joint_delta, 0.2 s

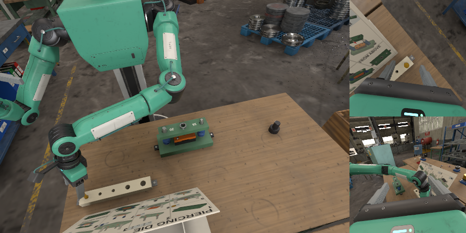R joints 27 38 16 122 -74 81 -24, 500 -274 418, 37 91 -16, 93 -38 2, 110. L joints 73 -5 -78 65 -118 73 18, 665 -199 117, 24 -29 -93, -77 -64 0, 68. Torso joints 698. Base. Camera 963 132 697, -67 9 -74, 21 97 -8

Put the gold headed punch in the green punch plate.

L499499499499498500505476 B500500500
